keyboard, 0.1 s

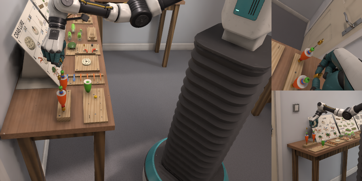R -249 509 761, 0 100 0, -6 0 -100, 0, tips 18 35 105, 19 56 107, 6 43 70, -10 40 62, -21 40 56. Base. Camera 691, 6 62 78, 100 -10 0

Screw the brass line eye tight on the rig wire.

> w1 e7 thumb 0 2 0 middle 0 0 -2 ring 0 0 -1
